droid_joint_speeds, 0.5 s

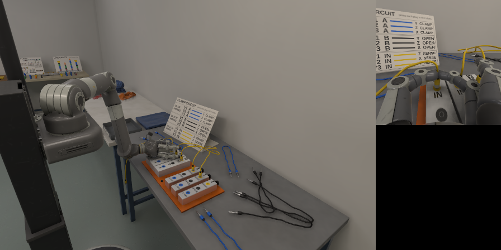R joints -53 87 -15 110 90 -96 141, 603 116 958, 97 -23 -7, -23 -97 0, 0, tips 0 -13 160, 30 94 177, 0 8 162, -30 94 177. Torso joints 984. Base. Camera -30 -865 1619, 56 72 -41, 80 -60 3

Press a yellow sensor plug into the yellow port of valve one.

[0.02, -0.04, 0.02, 0.04, -0.08, 0.06, -0.08, 1.00, 0.000, 0.000, 0.000, 0.000, 0.000, 0.000, 0.000, 0.000, 0.000, 0.000, 0.000, 0.000, 0.000, 0.000, 0.000, 0.000]
